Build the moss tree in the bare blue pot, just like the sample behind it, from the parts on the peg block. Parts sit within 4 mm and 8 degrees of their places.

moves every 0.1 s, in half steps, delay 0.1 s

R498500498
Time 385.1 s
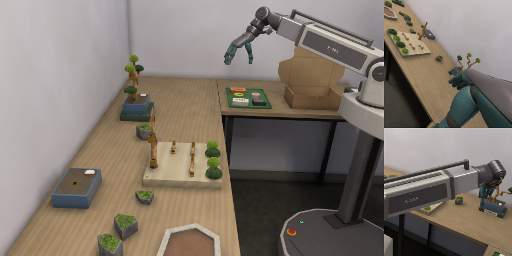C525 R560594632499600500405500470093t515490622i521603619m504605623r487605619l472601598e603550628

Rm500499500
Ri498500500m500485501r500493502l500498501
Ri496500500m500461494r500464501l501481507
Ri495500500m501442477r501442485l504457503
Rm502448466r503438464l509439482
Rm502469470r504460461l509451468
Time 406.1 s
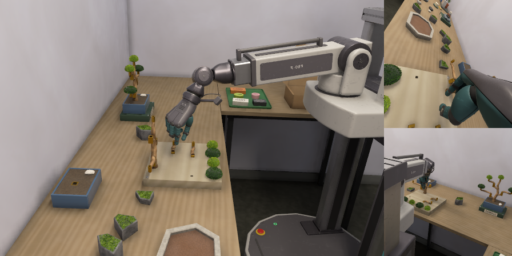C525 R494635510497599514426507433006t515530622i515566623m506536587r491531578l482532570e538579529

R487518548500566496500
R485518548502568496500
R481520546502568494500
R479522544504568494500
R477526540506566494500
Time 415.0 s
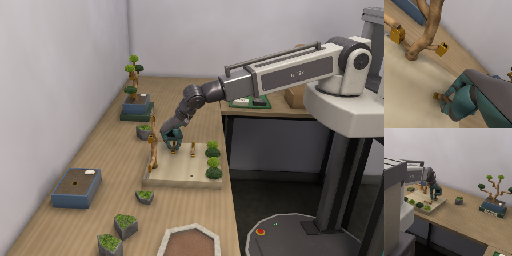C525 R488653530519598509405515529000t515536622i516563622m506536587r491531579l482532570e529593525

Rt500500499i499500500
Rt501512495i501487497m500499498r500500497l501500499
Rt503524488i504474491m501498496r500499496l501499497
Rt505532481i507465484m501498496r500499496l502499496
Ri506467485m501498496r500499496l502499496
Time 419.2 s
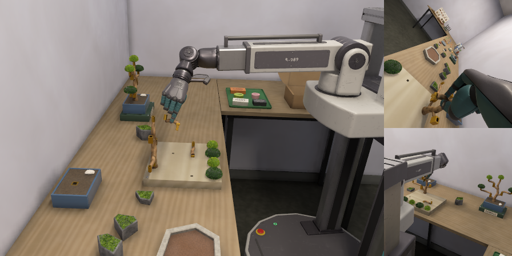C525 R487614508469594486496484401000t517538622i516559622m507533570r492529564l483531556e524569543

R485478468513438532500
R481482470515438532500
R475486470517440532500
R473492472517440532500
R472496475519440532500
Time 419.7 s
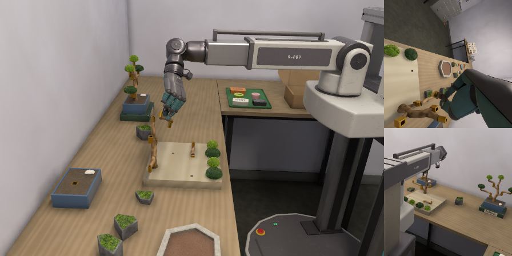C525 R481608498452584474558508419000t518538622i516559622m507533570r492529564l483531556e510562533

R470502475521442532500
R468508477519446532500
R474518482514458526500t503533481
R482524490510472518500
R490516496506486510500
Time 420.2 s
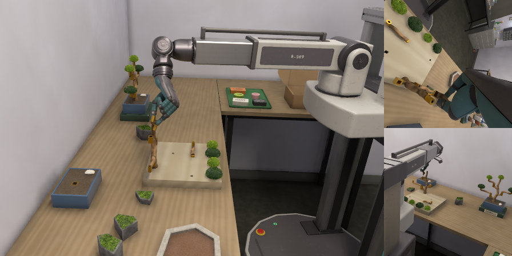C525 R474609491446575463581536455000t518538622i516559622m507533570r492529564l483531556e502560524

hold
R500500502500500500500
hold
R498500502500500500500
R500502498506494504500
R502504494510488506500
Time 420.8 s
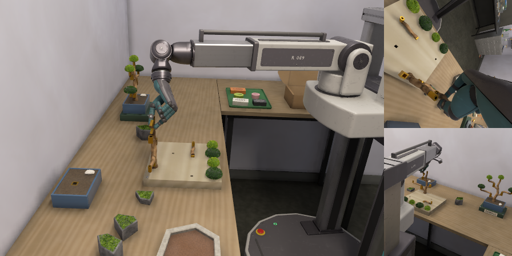C525 R473611491445574461582542462000t518538622i516559622m507533570r492529564l483531556e502562521

R504506494512488508500
R502508496512488508500
R502508498510490506500t502533481
R500506500
R500504502
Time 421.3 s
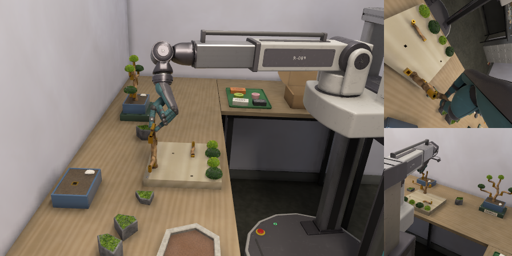C525 R474613489444574463583550475000t517538622i516559622m507533570r492529564l483531556e503561517

R500504504500500500500
R502502504
R502500504502500496500
R496498500508500488500
R490498496514500480500
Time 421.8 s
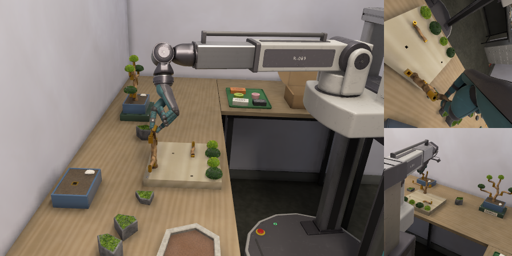C525 R475614490446576464584549476000t516539622i516559622m507533570r492529563l483531556e501561516

R486500494516500476500
R486500494518500474500
R486500494515500472500
R486500496512500474500
R486502496506498476500
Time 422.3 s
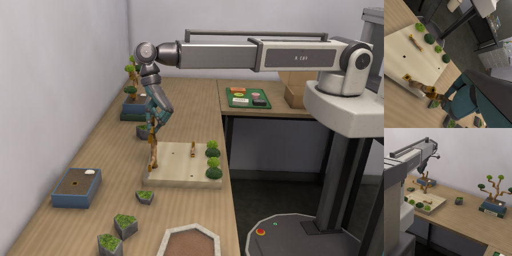C525 R472614488465591476593531482000t515539621i516559622m507533570r492529563l483531556e485560507

R488502498502498480500
R490504498502500486500
R496508498504500492500
R498510498
hold
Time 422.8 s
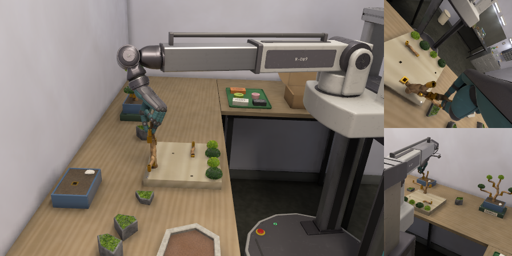C525 R470615487478595479597519484000t514539621i516559622m507533570r492529563l483531556e478562505

hold
hold
R498498502
R498492502
R498486502
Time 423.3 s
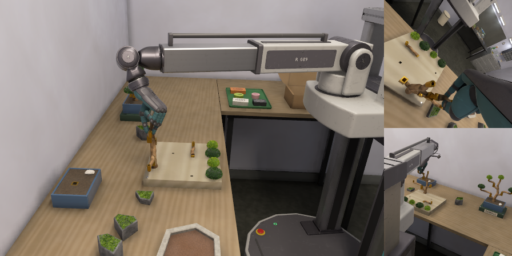C525 R470615487478595479597518484000t513539621i516559622m507533570r492529563l483531556e478562505

R500482502t508532482
R500486502
hold
hold
hold
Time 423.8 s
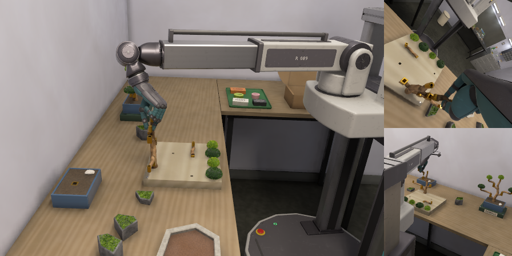C525 R470612487478595479597519484000t514539621i516559622m507533570r492529563l483531556e478560505

R502498504490508510500
R506496506480516520500
R510496508478518524500
R508500510476518524500
R508500510476520522500
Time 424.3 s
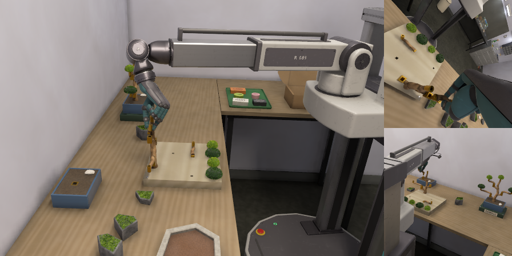C525 R471612488465589472592527473000t514539621i516559622m507533570r492529563l483531556e486559512

R510502510476520522500
R510502508478518522500
R508502508480516520500t508533481
R504500506488510514500
hold
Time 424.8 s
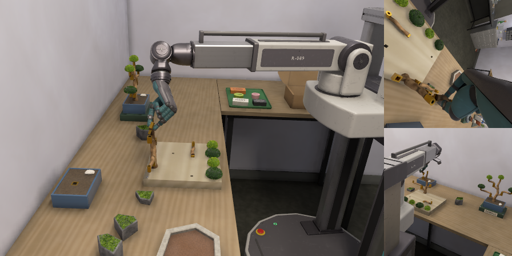C525 R473612489441572463578538449000t514539621i516559622m507533570r492529563l483531556e505563524

hold
hold
R498502500
R498506502502498500500
R498508502502496500500
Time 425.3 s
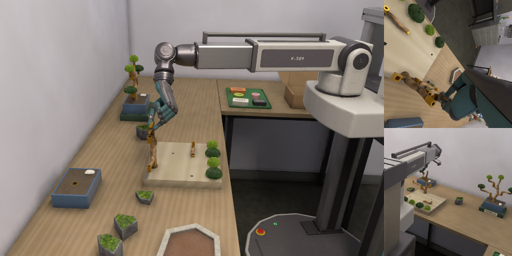C525 R473612489440571463577539449000t515539621i516559622m507533570r492529563l483531556e505564523

R498508502502496498500
R500506502502498498500
R500504500
R500504502
R500504504
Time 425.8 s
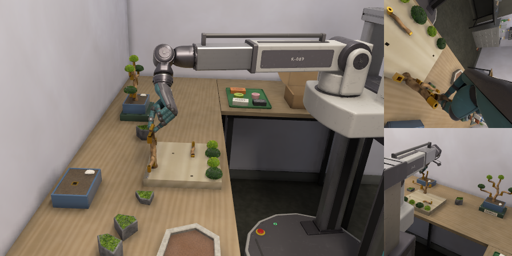C525 R473614489441572463578539452000t515539621i516559622m507533570r492529563l483531556e504565523

R502502504502500500500
R502500502504500498500
R498498500506500490500
R492498498512500480500
R486498496516500476500
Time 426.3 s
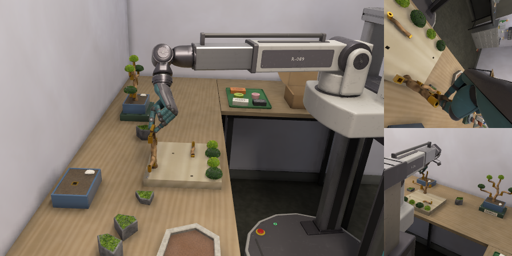C525 R473614490447578467581535454000t515539621i516559622m507533570r492529563l483531556e500564521

R484500494518500474500
R486500494515498472500
R486500494512498474500
R486500496508498476500
R488502498504500478500
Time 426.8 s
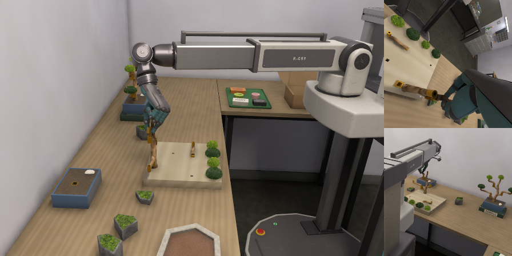C525 R470615488466591476588522458000t515539622i516559622m507533570r492529563l483531556e487562514

R490504498502500484500
R496506498502500492500
R500508498502500498500
Rt509533481
hold
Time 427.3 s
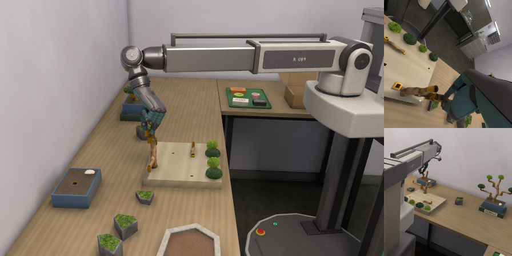C525 R469616487475594479590514459000t515539622i516559622m507533570r492529563l483531556e480564512

R498500502
hold
R500502502
R502506502500502502500
R502510502500502504500
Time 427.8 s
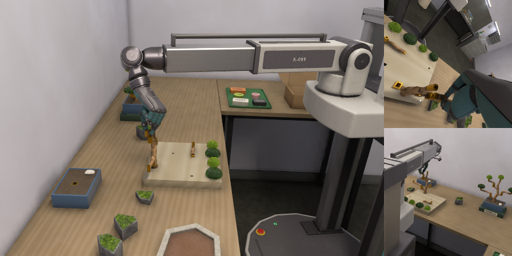C525 R470616487475594479590515459000t516538622i516559622m507533570r492529563l483531556e480564512

R502512500502502502500
R500512500504502500500
R498510500506500500500
hold
R500502500
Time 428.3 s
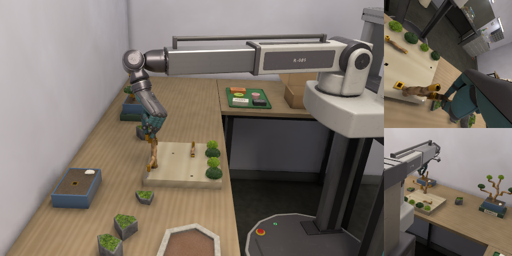C525 R470619487473595482589518458000t516538622i516559622m507533570r492529563l483531556e481566511

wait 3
Rt504520491i503481493
Rt500502500i500498500r500500499
Rt500499500i500501500r500500501l500500501
Rr499500500l499500500
Rt501500499i501500500r500500499l500500499
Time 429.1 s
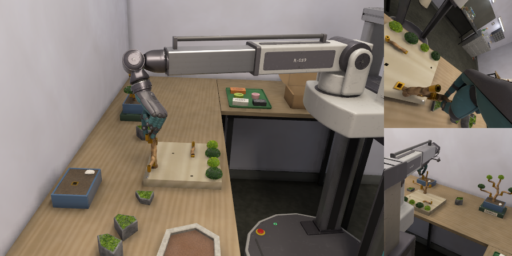C525 R470619487473595482589518458000t515536622i516561622m507533570r492529564l483531556e481566510

Rt501500499i500501500r500500499l501500500
Rt501496499i499504500l501500500
Rt501492500i499507501m500501508r500501507l500500506
Rt500493500m500501506r499500506l500500509
Rt500496500i500502500m500502511r499502511l500500510
R500492504498502500500i500499500m500501504l500500504
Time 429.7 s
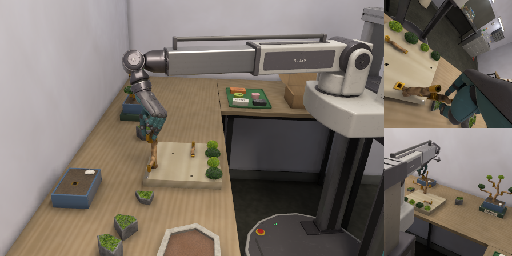C525 R470619487473595482589517458006t516530622i515567623m507533575r492529569l482531561e481566510

R502476506496506500500t500501501m500500507r500502506l500500505
R502466512488516498500t499496500i499504500m500501505r500501503l500500504
R500466520478532494500t499492500i499508500m499502506l500501505
R499470528468546493500t500489500i500510500
R501474530464550491500t500488500i500511500
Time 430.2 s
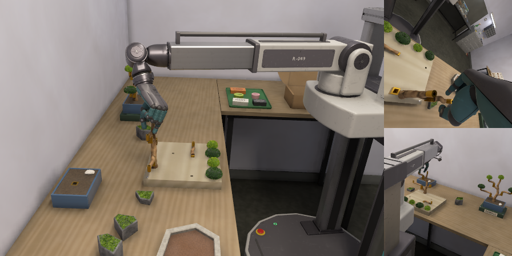C525 R470612490472593476580509441015t515524622i515572623m506535585r492531578l482531569e485563522

R503480530462552487500t500489500i500511499l500501501
R501484532460552485500t500489500i500512499
R501488532460550483500t500491500i500509499
R503492534460550481500
R505496534460548477500
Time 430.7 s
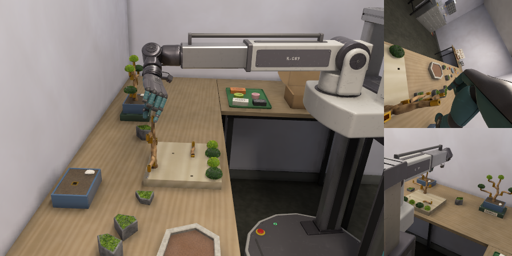C525 R470607497469585458542473414039t515508622i515587622m506536586r492531578l482532570e497571544

R507500536460546475500
R509506536459546473500
R509508536461544473500
R509512536461544471500
R509516536459542467500
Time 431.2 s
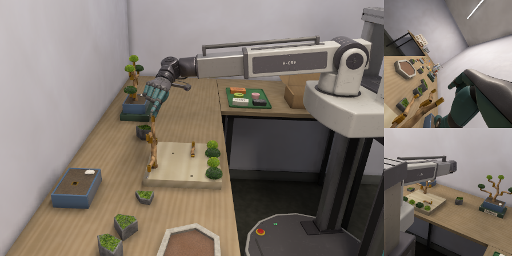C525 R472607506467574442493437423041t515506622i515588622m506536586r492531578l482532570e513585557

R511518534459540465500
R511520534461538465500
R511522530461538463500
R509522528461536463500
R508524526461534461500
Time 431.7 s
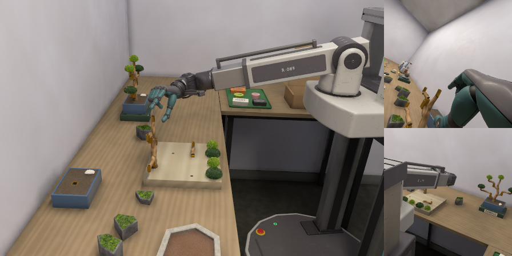C525 R475612514467562429450425457041t515506622i515588622m506536586r492531578l482532570e526596560

R508526522459532459500
R506526518459532459500
R504526514459530459500
R504526508459528457500
R504526504459526457500
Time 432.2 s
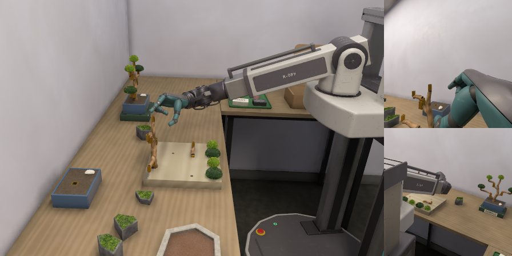C525 R477618520464544417415447509041t515506622i515588622m506536586r492531578l482532570e541605557

R502526500459524457500
R498526496457522457500
R496524492461518461500
R496520488471512471500
R496512490484506482500
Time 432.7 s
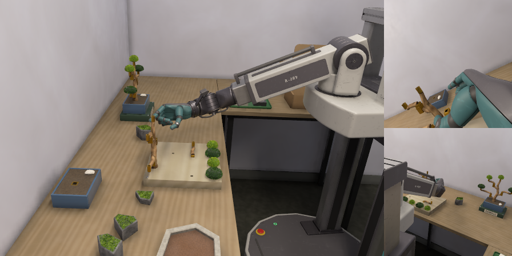C525 R478625518461526412408492538041t515506622i515588622m506536586r492531578l482532570e545608551

R496506494494502492500
R498502498
hold
R498500502500500500500
Ri500501500m500500501
Rt500496501i501504500m500505510r499501504l500500501
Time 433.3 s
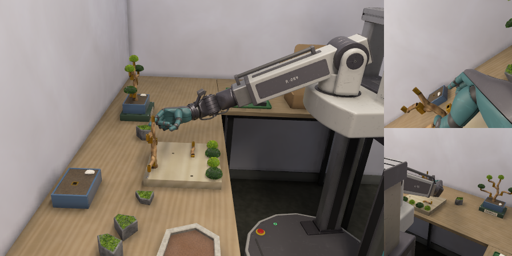C525 R477626517461523411408499540041t515506622i515588622m506536586r492531578l482532570e545608550

Rt500491501i502510498m499520526r498506521l499503512
Rt500487500i504513497m498550534r495532540l494520529
Rt500488499i505511497m498559526r497566537l490550532
Rm499547511l490563517
Rm500525501r500539504l493548502
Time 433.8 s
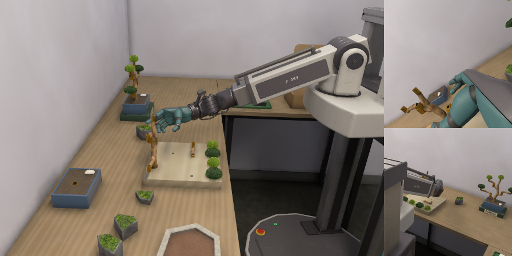C525 R477626517461523411408499540092t515492622i520603619m504595624r487586623l472575606e545608550

Rt500498500m500511499r501516498l499521495
Rr500509498l501509496
Rm500502500r500507498
hold
R500500504 B500501500
